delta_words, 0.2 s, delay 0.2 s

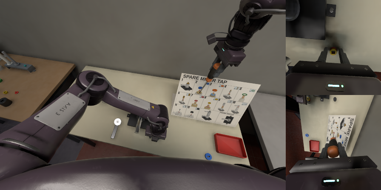R 320 352 373, 0 100 0, -2 0 100, 29. L 69 722 182, 0 100 0, 98 0 -21, 37. Base. Head 0 55. Camera 734, 0 82 57, 100 0 0

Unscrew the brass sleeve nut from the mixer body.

R right 0 close 29 L up 26 cw 4 B500500500
